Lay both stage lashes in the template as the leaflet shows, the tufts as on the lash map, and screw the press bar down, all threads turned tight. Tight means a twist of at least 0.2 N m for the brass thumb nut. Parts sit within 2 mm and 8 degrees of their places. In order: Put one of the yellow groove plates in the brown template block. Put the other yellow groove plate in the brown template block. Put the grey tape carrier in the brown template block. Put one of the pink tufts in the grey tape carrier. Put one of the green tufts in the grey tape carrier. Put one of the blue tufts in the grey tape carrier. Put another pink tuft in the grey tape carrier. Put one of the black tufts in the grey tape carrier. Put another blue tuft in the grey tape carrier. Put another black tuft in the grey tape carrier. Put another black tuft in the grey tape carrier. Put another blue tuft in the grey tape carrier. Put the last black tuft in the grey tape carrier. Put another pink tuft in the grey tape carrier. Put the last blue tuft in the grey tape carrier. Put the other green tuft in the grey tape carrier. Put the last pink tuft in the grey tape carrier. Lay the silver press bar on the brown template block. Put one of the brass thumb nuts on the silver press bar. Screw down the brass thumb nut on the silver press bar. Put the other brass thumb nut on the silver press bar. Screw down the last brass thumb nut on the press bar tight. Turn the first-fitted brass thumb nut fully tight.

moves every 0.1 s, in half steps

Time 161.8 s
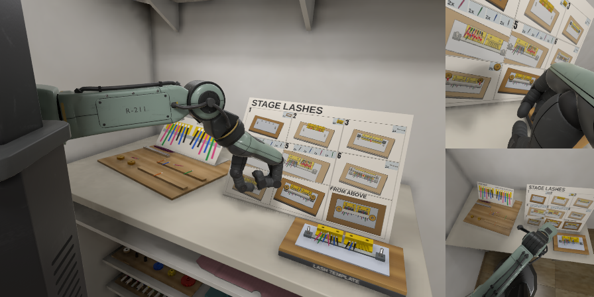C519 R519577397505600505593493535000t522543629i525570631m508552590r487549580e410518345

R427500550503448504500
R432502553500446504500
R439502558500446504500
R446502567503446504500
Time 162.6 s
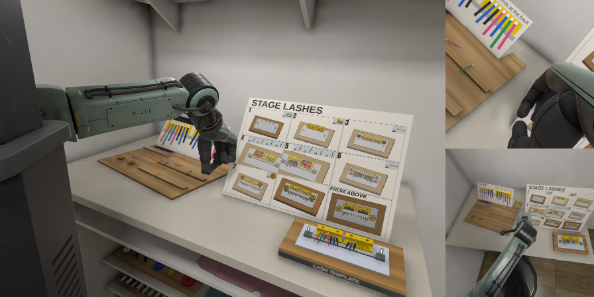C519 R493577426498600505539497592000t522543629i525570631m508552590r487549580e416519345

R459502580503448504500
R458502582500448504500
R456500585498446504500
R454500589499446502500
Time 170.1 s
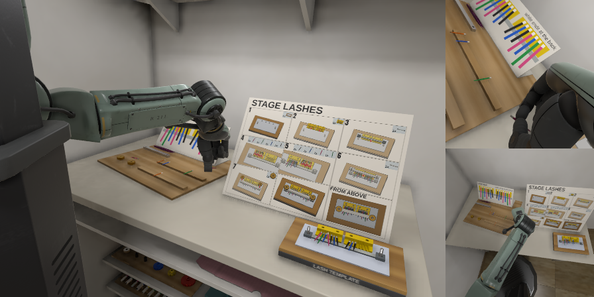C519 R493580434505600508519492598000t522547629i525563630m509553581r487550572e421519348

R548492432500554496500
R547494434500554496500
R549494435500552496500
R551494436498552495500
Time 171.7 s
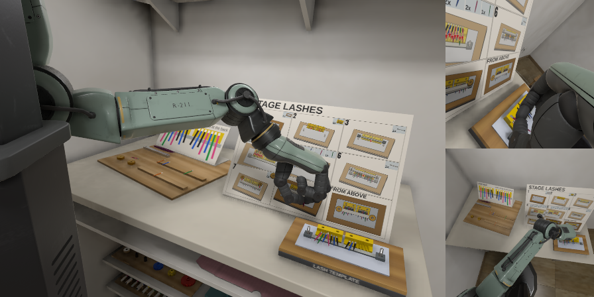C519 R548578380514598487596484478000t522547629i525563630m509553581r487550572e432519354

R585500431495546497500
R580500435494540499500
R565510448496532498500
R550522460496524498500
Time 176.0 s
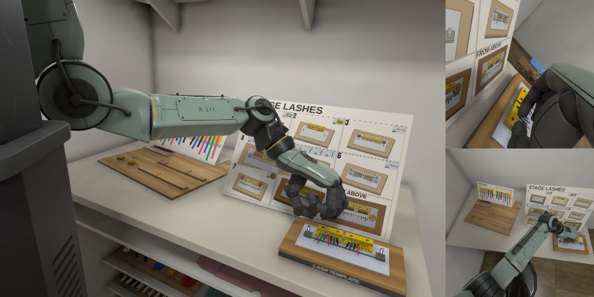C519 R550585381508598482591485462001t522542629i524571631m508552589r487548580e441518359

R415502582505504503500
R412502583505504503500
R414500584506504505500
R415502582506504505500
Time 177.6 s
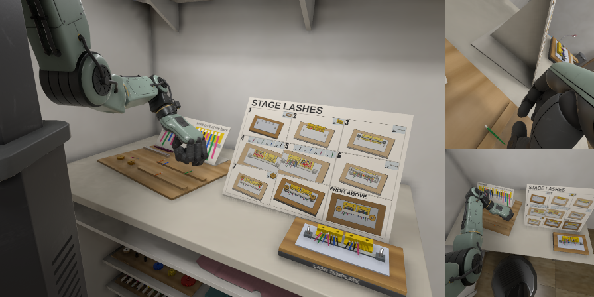C519 R473585455500600497586498449001t522542629i524571631m508552589r487548580e431514385

R419500580505502503500
R425500572
R438502560503502504500
R449506551503502504500
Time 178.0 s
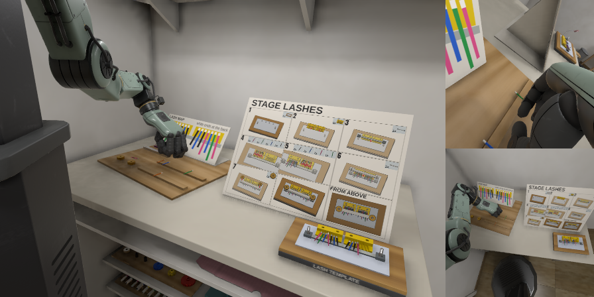C519 R456585471500600500585500447001t522542629i524571631m508552589r487548580e426507400

R464512535
R481518520
R493518505
hold
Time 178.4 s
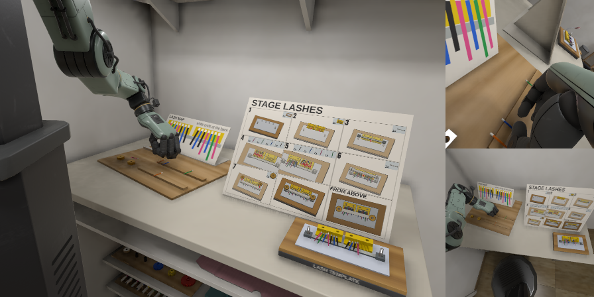C519 R451589476499600500585501447001t522542629i524571631m508552589r487548580e425503407

R500500500
hold
hold
R505514507
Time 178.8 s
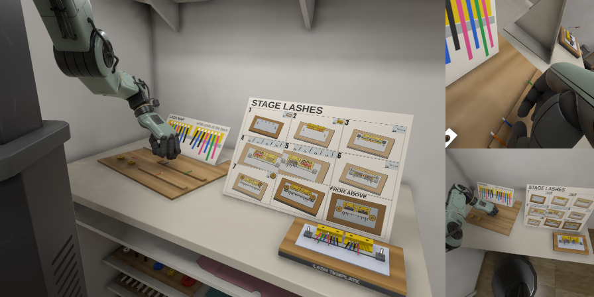C519 R451589476499600500585501447001t522542629i524571631m508552589r487548580e425503407

R509524513502502501500
R508522511
R503518504
R500510500
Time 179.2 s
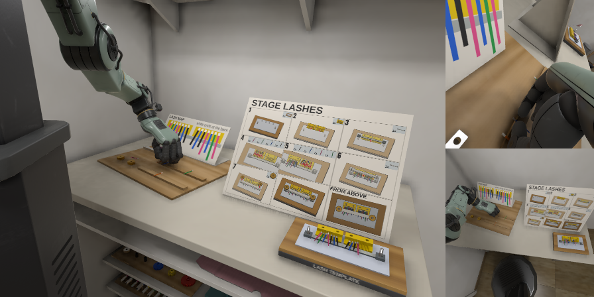C519 R452594478498600501584502446001t522542629i524571631m508552589r487548580e425499412

hold
hold
Rt500503500i500497500
Rt500505500i500495500
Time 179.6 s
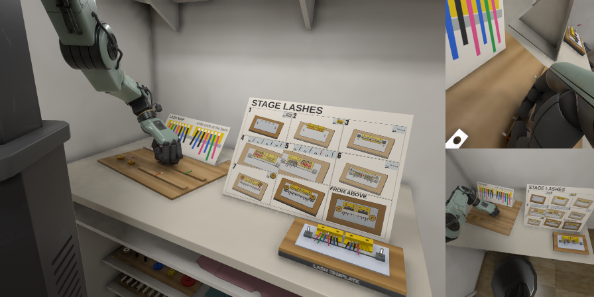C519 R452594478498600501584502446000t522543629i524570631m508552589r487548580e425499412

hold
Rt500504500i500495500
Rt500504500i500495500
Rt500500499i500499500
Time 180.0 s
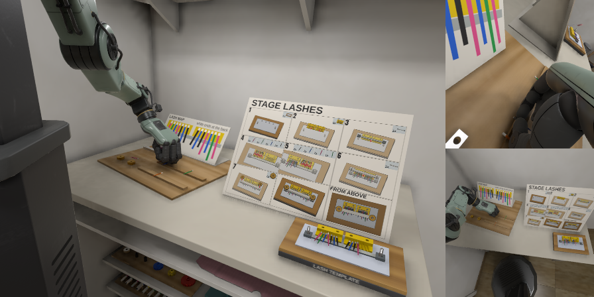C519 R452594478498600501584502446000t522548629i525565631m508552589r487548580e425499412

Rt501502498i501498498m500500498r500500498
Ri501497498m500500496r500500496
Rt500503499
Rm500500496r500500496
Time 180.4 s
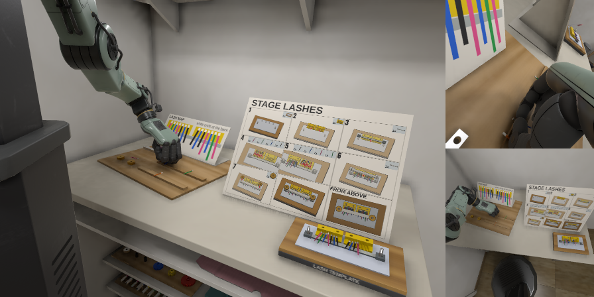C519 R452594478498600501584502446000t522547629i525564630m508553586r487548576e425499412

Rm500500496r500500497
Rm500500496r500501497
Rm500500497r500501498
R500490500
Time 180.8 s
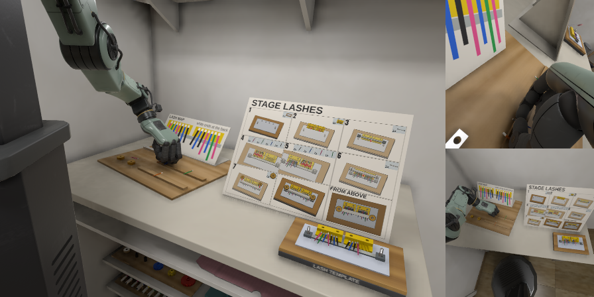C519 R452594478498600501584502446000t522547629i525564630m508553581r487549573e425499412

R501472498
R514464487498500499500r500501499
R533466465
R554472447498500499500
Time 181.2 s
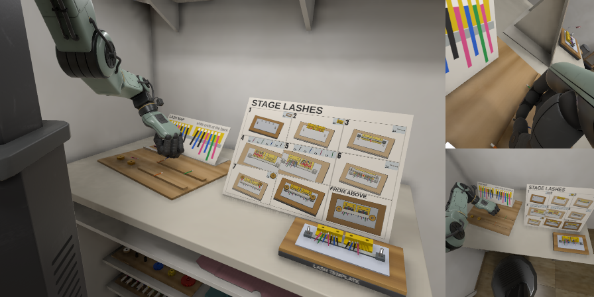C519 R456587475499600501584502446000t522548629i525564630m508553580r487550571e427505405

R572482429496500498500
R582490418495498497500
R587494414495498497500
R587494414495500497500
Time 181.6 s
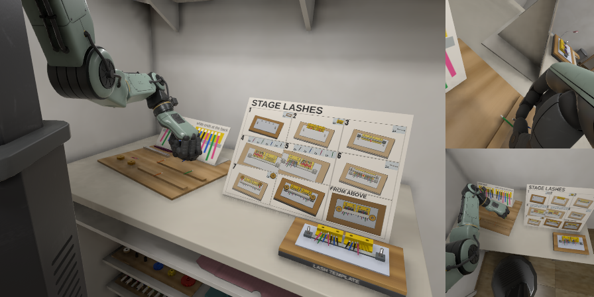C519 R473584458499600498585500447000t522548629i525564630m508553580r487550571e432513388

R587494414496500495500
R587492414494498495500
R587494414494498495500
R587494414494500495500
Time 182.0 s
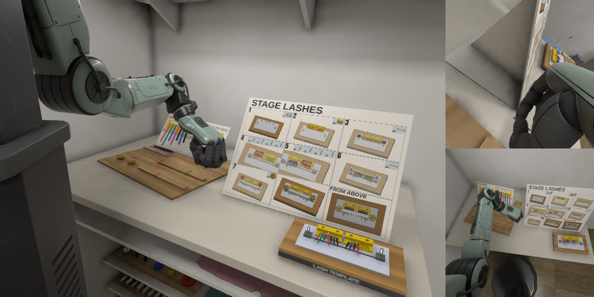C519 R493582439501600495585496448000t522548629i525564630m508553580r487550571e434517374

R587496414494500495500
R587498414494498495500
R586500416494498495500
R587500414494498495500
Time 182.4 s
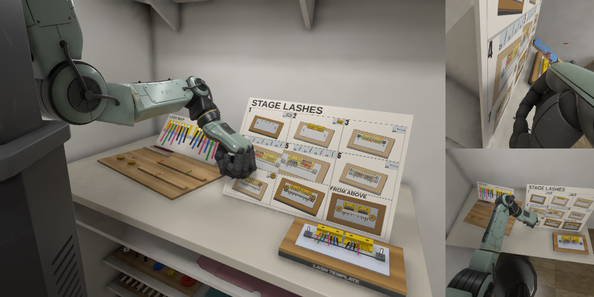C519 R512582420503600491586492449000t522548629i525564630m508553580r487550571e435518365

R588500415494498495500
R587502414492498494500
R586500416492500494500
R586500416494500495500
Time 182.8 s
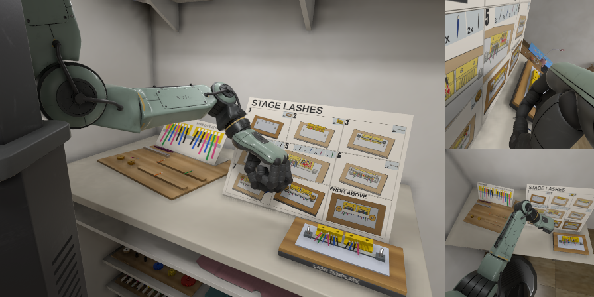C519 R532582401506599486586488451000t522548629i525564630m508553580r487550571e437518362

R588500417495498493500
R587500414
R587500414496498495500
R584500419494498495500
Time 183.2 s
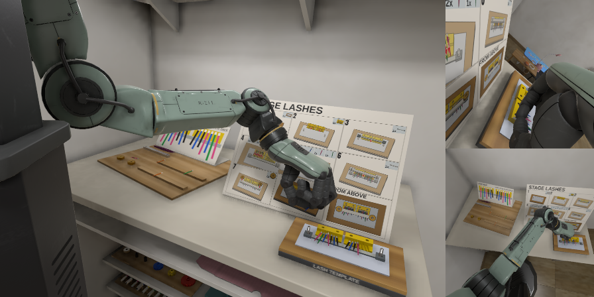C519 R551582382508598484587485452000t522548629i525564630m508553580r487550571e443518361

R576500426
R567500435497500496500
R555502445497500496500
R542508458
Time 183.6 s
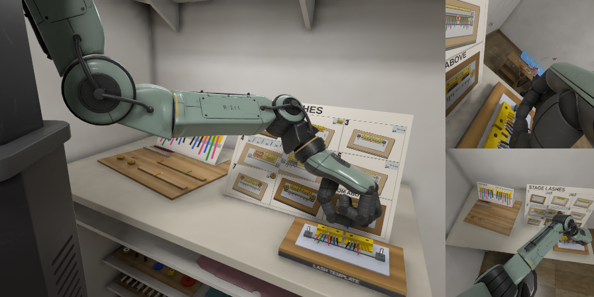C519 R566582367510598481587482453000t522548629i525564630m508553580r487550571e452516360

R526514475
R513516488
hold
R500502500
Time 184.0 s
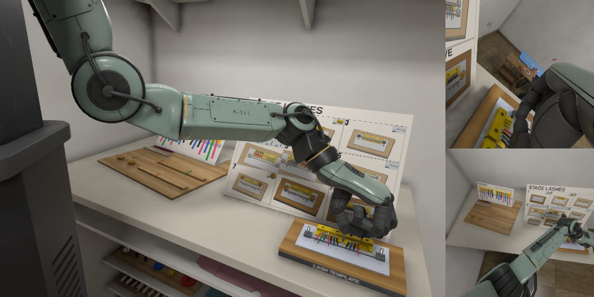C519 R570585364510598481586482453000t522548629i525564630m508553580r487550571e455515360

hold
hold
R500508500506488496500
R500514500514478494500
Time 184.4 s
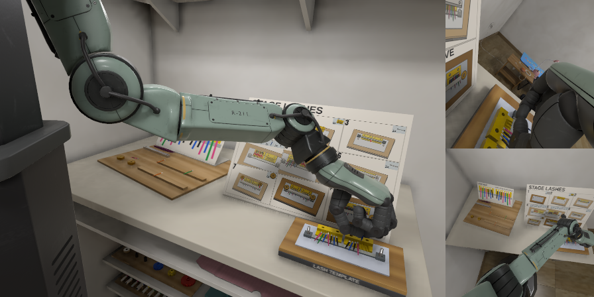C519 R570586364512598483588482456000t522548629i525564630m508553580r487550571e454515359

R499514497520474492500
R499512497520476492500
R499510497512486495500
R500510500
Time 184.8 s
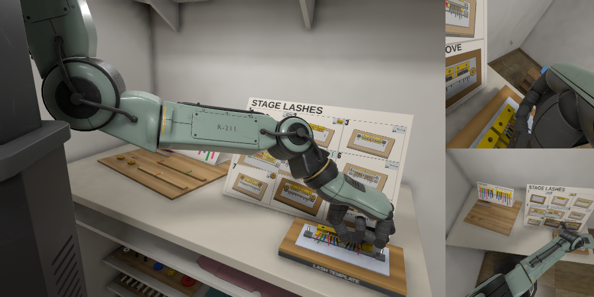C519 R570588364518598497593482468000t522548629i525564630m508553580r487550571e448517356

R500510500
R500508500
hold
hold
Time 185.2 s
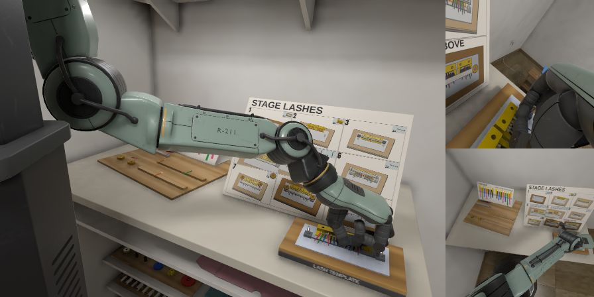C519 R570590364518598497593482468000t522548629i525564630m508553580r487550571e448517356

hold
hold
hold
Rt500501500i500499500
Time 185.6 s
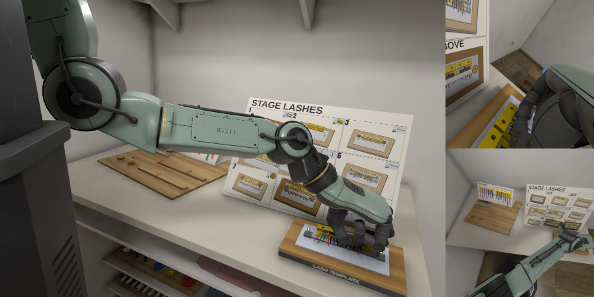C519 R570590364518598498593482468000t522548629i525564630m508553580r487550571e448517356

Rt500499500i500501500
hold
Rt500498500i500502500
Rt500496500i499505500m500500504r500499504
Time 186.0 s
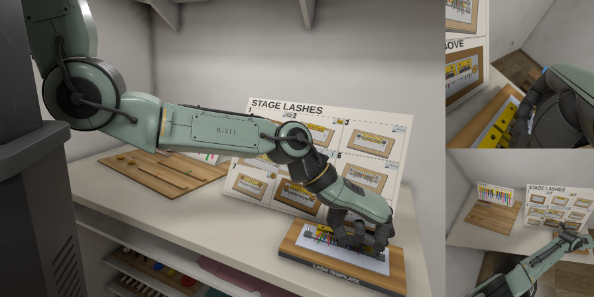C519 R570590364518598498593482468000t522547629i525565630m508553580r487550571e448517356

Rm500500507r500499506
Rm500500507r500499506
Rm500500503r500499504
Rm500500502
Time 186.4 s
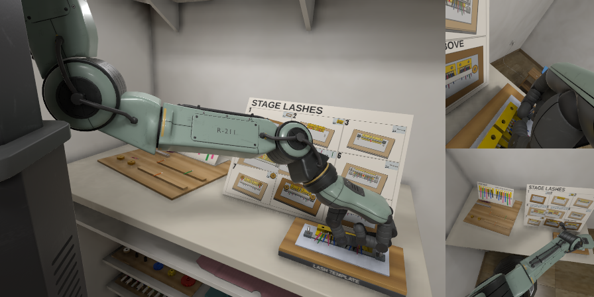C519 R570590364518598498593482468000t522543629i524570630m508552587r487549578e448517356

Rm500500502r500499502
hold
R500498500
R495484504
R487472512
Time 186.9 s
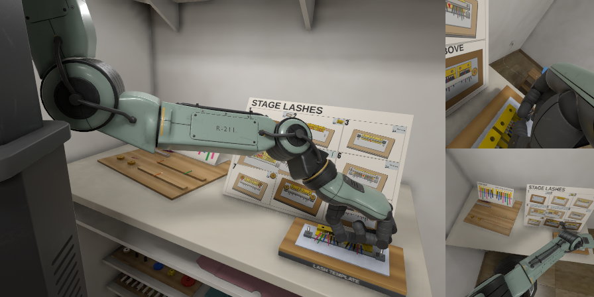C519 R570587365518598498593482468000t522543629i524570630m508552589r487548580e448517355

R467478530500502500500
R446488553499504502500
R429494569501508503500
R420498578501510503500
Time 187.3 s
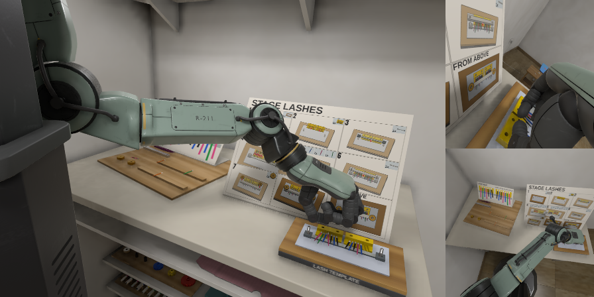C519 R556585377517598497592483464000t522543629i524570630m508552589r487548580e439519356

R417502583500512504500
R416502585502514505500
R414502584502514505500
R414502584501514507500
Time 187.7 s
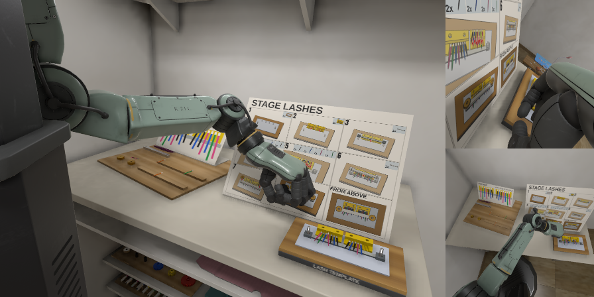C519 R537585396515599496588485454000t522543629i524570630m508552589r487548580e433519356

R414502584503516508500
R416502585503516508500
R416502585501516507500
R416500585503516508500
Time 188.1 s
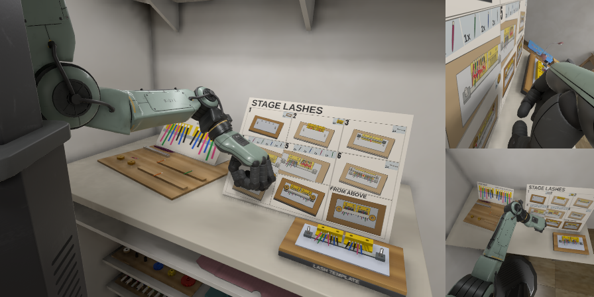C519 R518585414511599495582488443000t522543629i524570630m508552589r487548580e434519361

R414500584503516508500
R414502584503516508500
R414502584503514508500
R416500585504514506500
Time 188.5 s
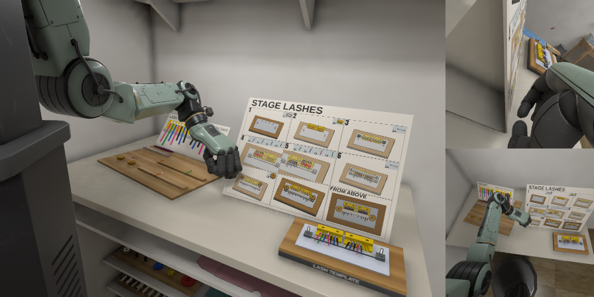C519 R499585433507600496575492434000t522543629i524570630m508552589r487548580e435517372

R416500585504514506500
R415500582501512507500
R423500575502510505500
R431500568502508505500
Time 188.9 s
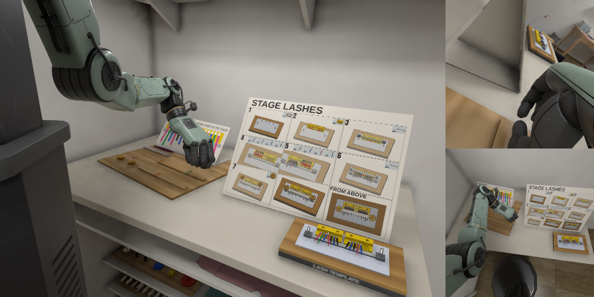C519 R481585450505600497569494428000t522543629i524570630m508552589r487548580e435513387

R444504557502506505500
R457508545503504504500
R473516527
R487522512501502503500
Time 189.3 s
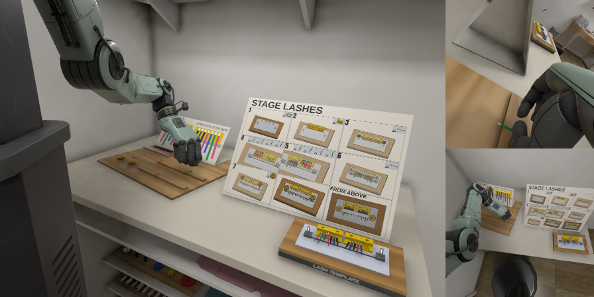C519 R473588458504600498567496426000t522543629i524570630m508552589r487548580e433508397

R496514503
hold
R500500500
hold
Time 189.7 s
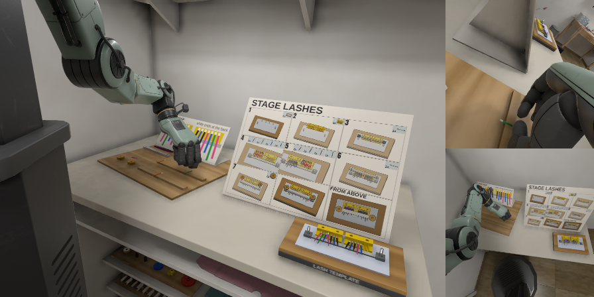C519 R472589458503600498566497425000t522543629i524570630m508552589r487548580e433508398

R502502501
R507512508
R513522514
R511524510
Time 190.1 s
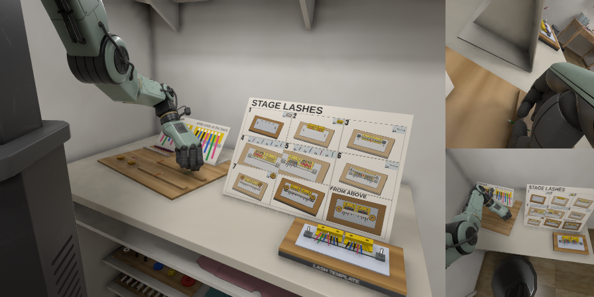C519 R474593460503600498566496425000t522543629i524570630m508552589r487548580e435506402

R503518504
hold
R500500500
hold
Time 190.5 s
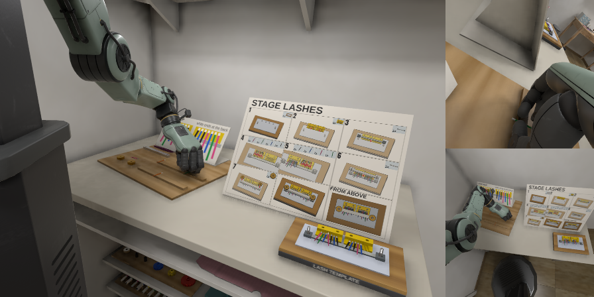C519 R474594460503600498566497425000t522543629i524570630m508552589r487548580e435505404

hold
R500502500t500502500i500499500
Rt500505500i500495500
hold
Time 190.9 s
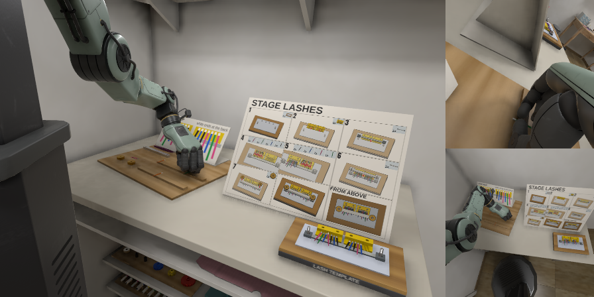C519 R474594460503600498566497425000t522546629i525567631m508552589r487548580e435505403

Rt500504500i500495500
R500502500t500499500i500499500
Rt501501499i501498499m500500499r500501498
Rt501502499i501497499m500500496r500500496
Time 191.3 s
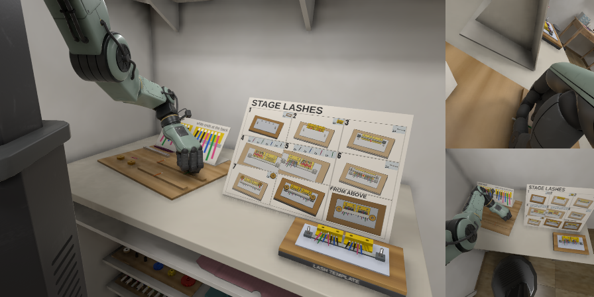C519 R474595460503600498566497425000t522548628i525565630m508552589r487549579e435505403

hold
Rm500500496r500500496
Ri500498499m500500496r500500497
Rm500500496r500501497
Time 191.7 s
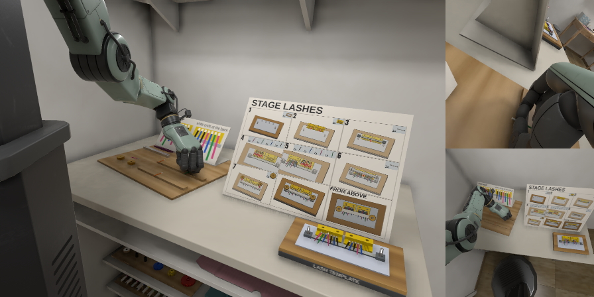C519 R474595460503600498566497425000t522548628i525565630m508552583r487548574e435505403

Rm500500497r500501498
hold
R500498500m500501499r499501498
R500482500
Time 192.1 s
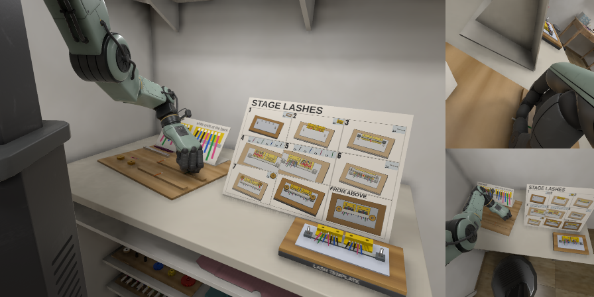C519 R474594460503600498566497425000t522548629i525565630m508553581r486550572e435505403

R505466496
R523458478497498501500
R546458454497496501500
R567468431497494501500
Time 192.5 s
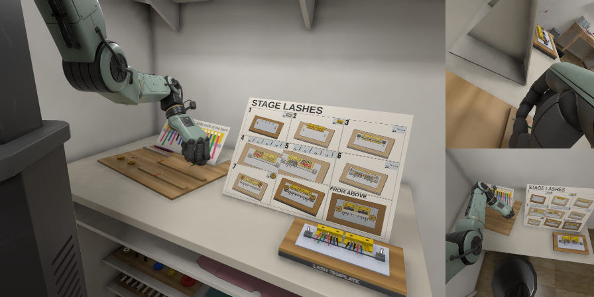C519 R481585453502600497568496427000t522548629i525565630m508553580r486550571e436509395

R580482418496492500500
R588488412495490497500
R588488412495488497500
R588488412495488497500
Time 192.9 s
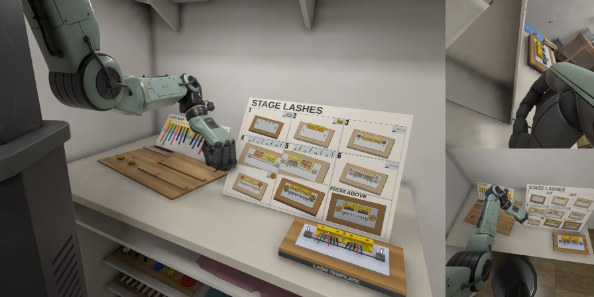C519 R501582434502600494574494433000t522548629i525565630m508553580r486550571e438515379

R588488412495488497500
R587490410495486497500
R587494410495486497500
R588496412493486496500
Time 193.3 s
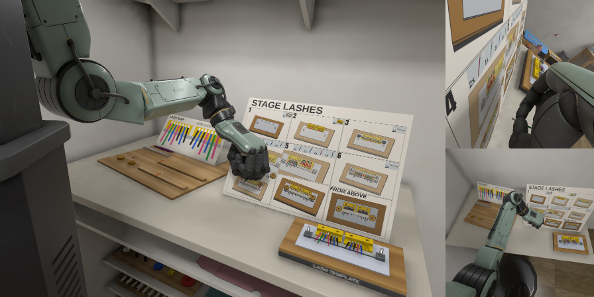C519 R520580414503600491580492441000t522548629i525565630m508553580r486550571e438518368

R588498412493486496500
R588500412493486496500
R588500410494488495500
R588500410494488495500
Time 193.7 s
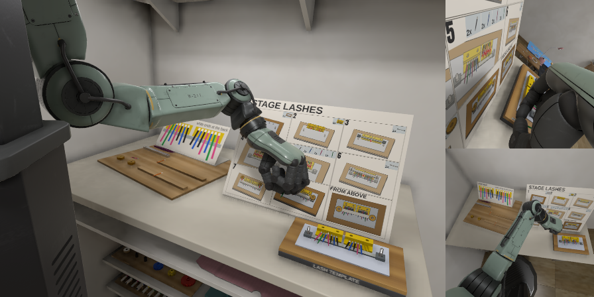C519 R540580395505599487586489450000t522548629i525565630m508553580r486550571e440518363

R586500411496488495500
R586500411496488495500
R585500413496488495500
R579498419496490495500
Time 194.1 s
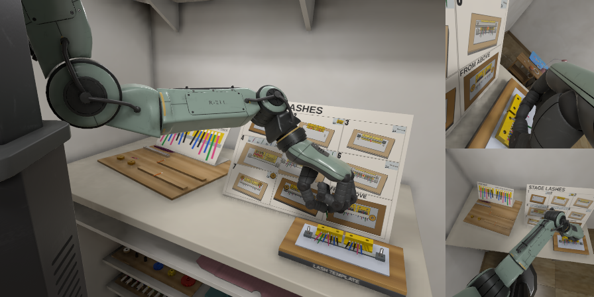C519 R559580376507599485590487458000t522548629i525565630m508553580r486550571e445517360

R573500427496494495500
R560506439497496496500
R547512452497496496500
R526520471
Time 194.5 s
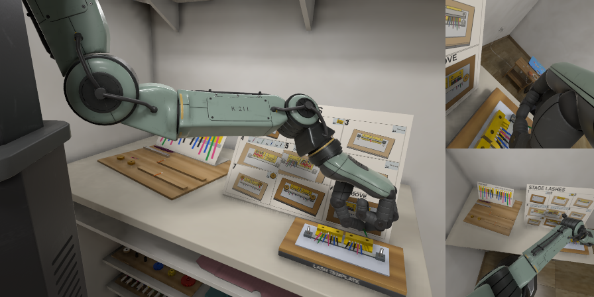C519 R571582364509598483591485462000t522548629i525565630m508553580r486550571e453515359

R509524487
R502516496
hold
hold
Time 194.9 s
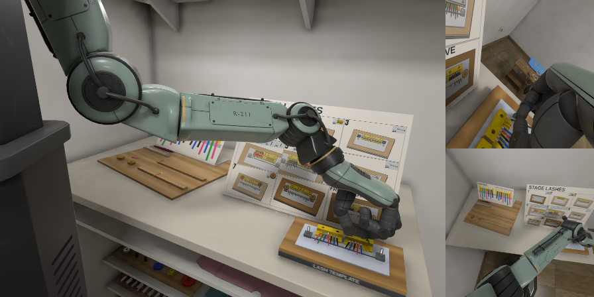C519 R571585363510598483591484462000t522548629i525565630m508553580r486550571e455515359

R501510498510494498500
R501518498521490495500
R499518497521492495500
R499516497515494497500
